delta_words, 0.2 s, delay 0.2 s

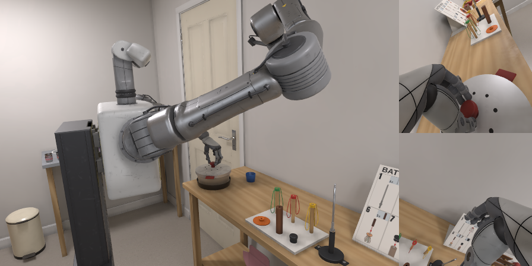R 299 72 904, 0 100 0, 94 0 34, 104, tips 9 -10 133, 25 112 135, 7 113 135, -11 113 131. L 50 510 1488, 0 100 0, -81 0 58, 31, tips 15 -26 134, 26 -74 135, 7 -74 135, -11 -44 71. Base. Camera 643, -1 22 98, 100 5 0

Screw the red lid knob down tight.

R right 1 L down 3 tipaway 0 close 20t503474491i499511497m499512495r500500497 B500500500
